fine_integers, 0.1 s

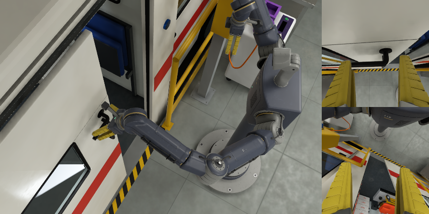R 291 -94 1491, 0 0 -100, -2 100 0, 110. L 778 367 1420, 63 -19 -76, -30 -95 -1, 110. Camera 493 889 2810, 4 -41 -91, -99 -16 3
29057,-9391,149087,372,-31404,-42,11012,77789,36665,142034,28245,-4399,10565,10997

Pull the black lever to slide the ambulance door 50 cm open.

28964,-9396,149106,380,-31410,-43,11014,73664,37366,143520,28128,-4331,10556,11020
